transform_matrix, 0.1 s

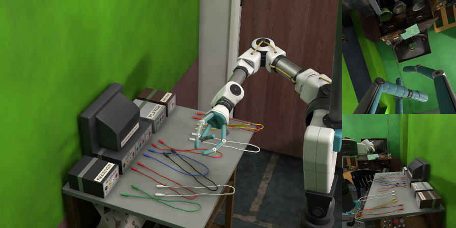R 396 222 375, 4 98 -18, -67 16 73, 46, tips 0 53 154, 15 9 200, -15 9 200. Base. Camera -83 1517 1454, 34 -76 -56, -92 -40 -1
matrix: -0.745 -0.666 0.037 0.396 -0.094 0.160 0.983 0.222 -0.660 0.729 -0.182 0.375; gripper: 0.046; thumb: 0.000 0.053 0.154; index: 0.015 0.009 0.200; middle: -0.015 0.009 0.200
base: 0.000 0.000 0.000

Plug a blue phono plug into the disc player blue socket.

matrix: -0.737 -0.607 0.298 0.470 0.179 0.250 0.952 0.222 -0.652 0.755 -0.075 0.375
